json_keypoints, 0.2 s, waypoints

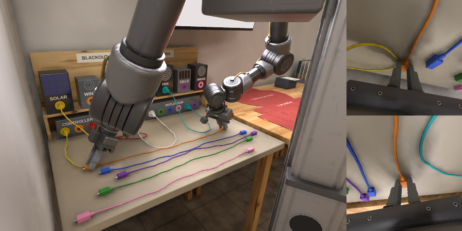R 203 -360 17, -13 -51 -85, 97 -23 0, 14. L 496 159 18, 25 47 -85, -89 46 -1, 14. Base. Camera -22 549 437, 44 -81 -38, -88 -48 2
{"right": {"points": [218.5, -298.5, 118.6, 186.7, -356.2, 16.8, 219.6, -364.1, 16.6]}, "left": {"points": [466.1, 103.1, 119.8, 480.9, 167.0, 17.9, 510.9, 151.6, 18.2]}, "base": [0.0, 0.0, 0.000]}

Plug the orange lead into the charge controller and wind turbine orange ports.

{"right": {"points": [218.5, -298.2, 122.0, 193.4, -357.4, 20.2, 212.9, -362.1, 20.0]}, "left": {"points": [465.4, 103.5, 122.3, 485.5, 164.4, 20.4, 503.3, 155.3, 20.5]}}
